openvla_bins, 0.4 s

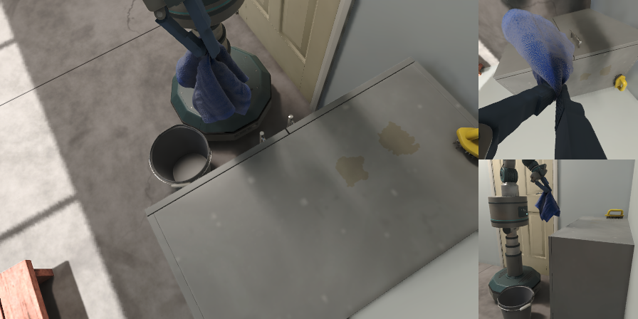R -54 -205 570, 41 69 60, 91 -24 -34, 5. Camera 1498, -7 -34 -94

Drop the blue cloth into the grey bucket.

56 110 145 140 141 160 0
